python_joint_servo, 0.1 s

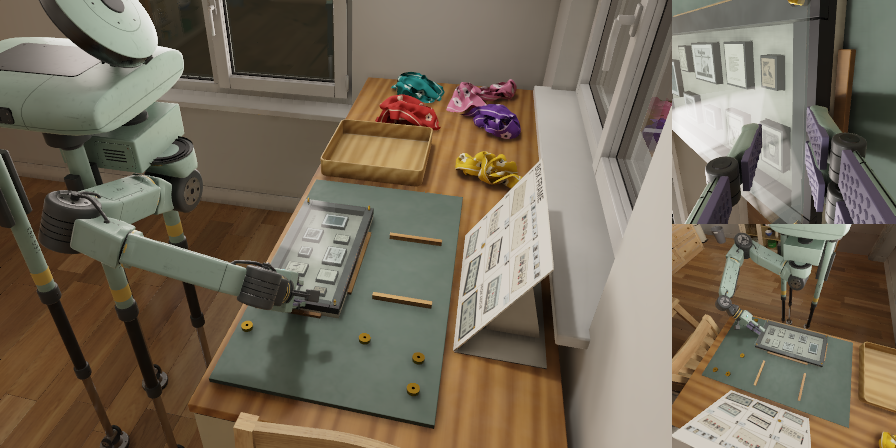R joints 95 113 -103 110 -23 70 -7, 577 -136 72, 1 72 -70, 0 -70 -72, 31. Torso joints 618. Base. Camera 909 -988 922, -22 78 -59, 97 26 -2
arm.servo_j([1.660, 1.971, -1.790, 1.925, -0.404, 1.219, -0.128])
arm.gripper.move(0.031)
torso.move(0.618)
base.move(0.000, 0.000, 0.000)

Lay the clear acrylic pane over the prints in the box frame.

arm.servo_j([1.667, 1.941, -1.767, 1.921, -0.451, 1.237, -0.092])
arm.gripper.move(0.030)
torso.move(0.620)
